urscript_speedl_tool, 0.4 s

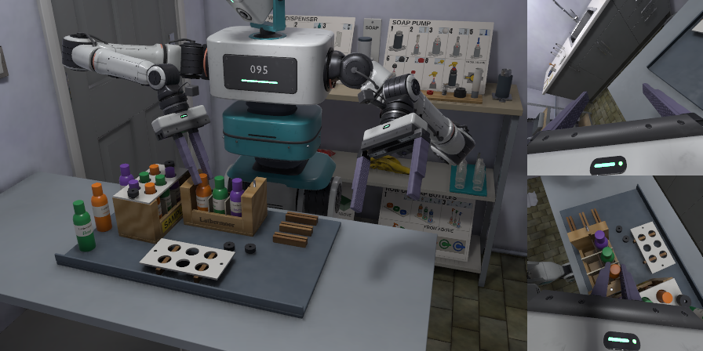R -161 564 1123, 34 86 -38, -76 1 -65, 22. L 216 487 862, -26 57 -78, -61 53 59, 128. Base. Camera 1541, -1 45 89, 100 2 0

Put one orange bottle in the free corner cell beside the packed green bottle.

speedl(in_tool([-0.001, 0.000, 0.000, 0.00, 0.00, 0.00]), a=5) # right
rq_move(191) # right
speedl(in_tool([0.000, 0.000, 0.000, 0.00, 0.00, 0.00]), a=5) # left
rq_move(0) # left
set_base([0.000, 0.000, 0.000])
